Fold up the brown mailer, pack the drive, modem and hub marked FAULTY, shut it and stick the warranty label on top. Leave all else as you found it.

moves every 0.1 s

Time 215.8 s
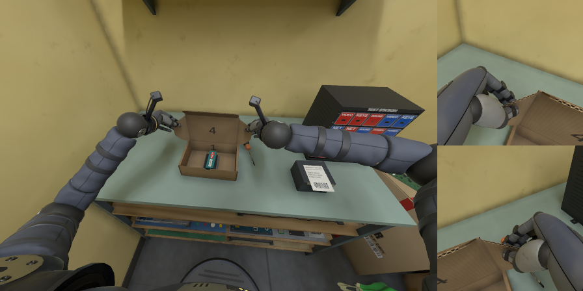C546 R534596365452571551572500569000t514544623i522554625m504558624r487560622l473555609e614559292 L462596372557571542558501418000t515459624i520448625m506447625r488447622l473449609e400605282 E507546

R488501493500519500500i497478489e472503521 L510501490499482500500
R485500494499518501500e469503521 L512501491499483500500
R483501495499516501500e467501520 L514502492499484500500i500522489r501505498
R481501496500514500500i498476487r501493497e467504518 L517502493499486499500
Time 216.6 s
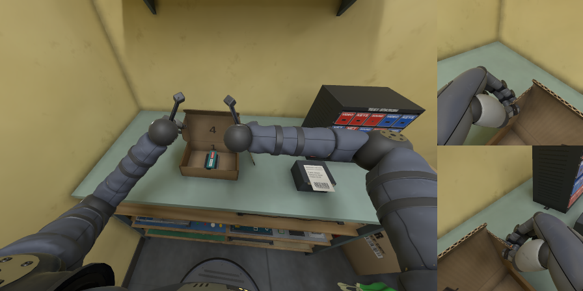C546 R527596362472570565592499540000t517545623i521558626m504555623r488552620l473555609e594561304 L468595369539570559583501444000t518458624i521445626m506447625r488452620l473449609e416611291 E507546

Rt504535478m500495498r500499500
R496501500t502526486i499479491m500497499 L507501500t501472486i498518492m499508496
Rt500508497i500494498m500499500 Lt500491497i499505498m500502499r500499500
Rt500499500i499501500m500501500r500501500l500501500 Lt500501500i502499500m501499500r500498500l500499500
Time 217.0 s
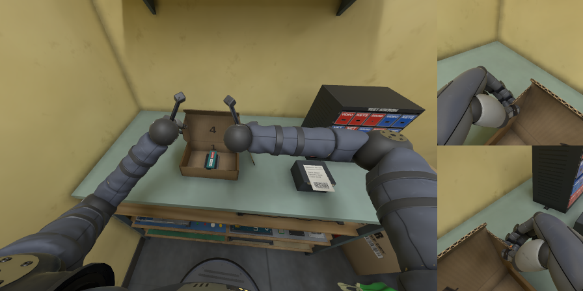C546 R527596362472570565592500540000t517544623i522559626m504556624r488552620l473555609e594561304 L469595368540571559582501443000t518459624i519444626m505447625r488453620l473449609e417611291 E507546

Rt500498500i499502500m500502500r500503500l500503500 L504502499t501502500i503498500m501498500r500496500l500497500
Rt500497500i500502500m500503500r500505500l500504500 Lt500503500i501498500m501497500r500496501l500496500
R498502501499499500500t500495500i500502500m500504500r500506500l500506500 Lt499504500i501498500m500495500r500494501l500494500
Rt499484501i500510499m500515501r500511501l499512500 Lt498513500i501489499m500490500r500488501l499485500
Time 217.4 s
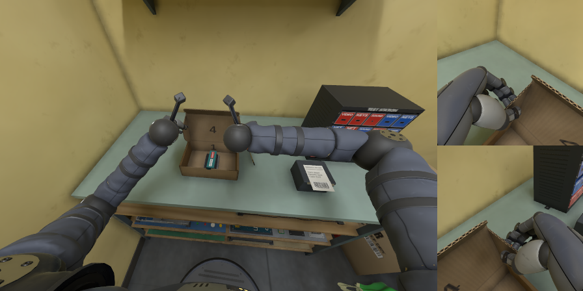C546 R526596362471570565591500541008t517539623i521565626m504561624r488558620l473561609e594561304 L470596368541570558582500442008t518463624i521438626m506442625r488446620l473443609e417611291 E507546

Rt498476501i500520498m500524501r500521502l499516501 Lt498521500i500481498m499480500r499477501l499480501
Rt498479500i500520497m500522500r500518502l500514501 Lt498519500i500479497m499482500r500482501l499484501
Rt499488500i500510499m500509500r500513500l500512499 Li500486499m499486500r500488501l500488499
R500500500t500495500i500498501m500498501r500507500 L500500501i500498501m498494500r500492500l501493499
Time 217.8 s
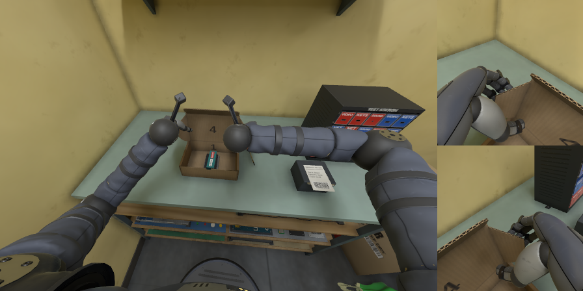C546 R526596362471571564591500541052t515517624i521585624m504584625r488578622l472577610e594561304 L470596368541571558581500442048t516483624i521417624m505422625r488425622l471424610e417611291 E507546

Ri500494501m500495500l500504499 Li500504502m499499500r499494500
Rm500496500 Lt499501500i500505501r499495500
Ri500498500r500498500 Lm500502500
R501497497r500497500 L498497497r500501500
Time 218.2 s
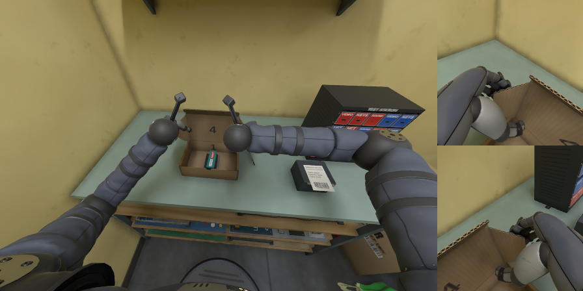C546 R526596362471571564591500541049t515515624i521579625m504580625r488581622l472581609e594561304 L470596368541571557581500442049t515485624i521421625m504421625r487418622l472419609e416611291 E507546

R507485487500498500500m500498500 L490485489500501500500r500502500
R513476480500496500500m500498500 L483477483500504500500e481490497
R518482487500490500500 L481482490500511500500r500502500
R519494499500484500500 L482493502500516500500
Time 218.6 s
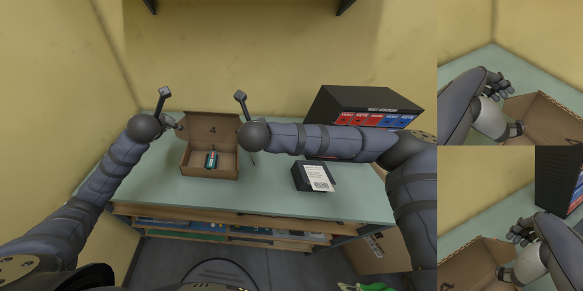C546 R530589357466571562588500548048t515515624i521579625m504578625r488579622l472581609e602558301 L464589364545571554577500436049t515485624i521421625m504422625r487420622l472419609e409608289 E507546

R520499507500481500500m501500500e541495473 L482500510499518500500
R520500508500481500500m500501500e539494471 L482500512500519500500
R520499507500481500500 L482499510500519500500
R519499505500481500500 L482499509500518500500
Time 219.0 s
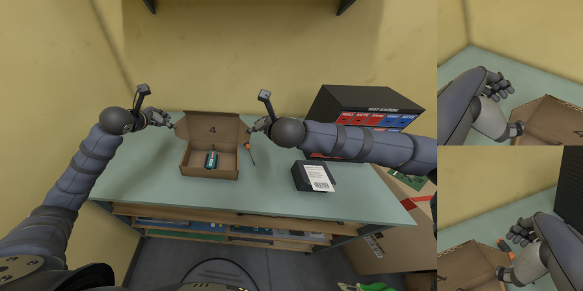C546 R538589359450571550571500570048t515515624i521578625m504578625r488579622l472581609e619556288 L457589367558571539556500417048t515485624i521421625m504422625r487421622l472419609e397603281 E507546

R520499506500482500500 L483498509500518500500
R519500507500482500500 L484500510500518500500
R515501509500481500500 L488501512500518500500
R509503511500481500500 L493503513500518500500
